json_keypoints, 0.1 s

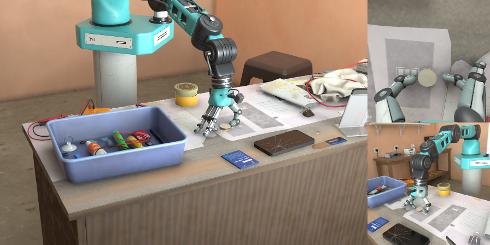R 457 566 740, 13 13 -98, 80 -60 2, 43, tips 0 -29 107, 19 83 112, 0 29 109, -19 86 109. Camera 1817 883 1392, -87 -28 -41, -32 95 2
{"arm": {"points": [441.9, 549.5, 858.0, 431.7, 584.6, 739.4, 482.2, 546.7, 740.7], "thumb": [0.0, -29.0, 107.1], "index": [19.3, 82.6, 111.6], "middle": [0.0, 28.9, 108.8], "ring": [-19.3, 85.6, 109.0]}}

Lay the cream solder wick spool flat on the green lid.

{"arm": {"points": [442.5, 548.6, 855.3, 435.2, 581.6, 736.9, 479.2, 548.6, 737.7], "thumb": [0.0, -25.2, 108.0], "index": [19.3, 85.7, 108.6], "middle": [0.0, 23.9, 109.8], "ring": [-19.3, 86.0, 108.6]}}
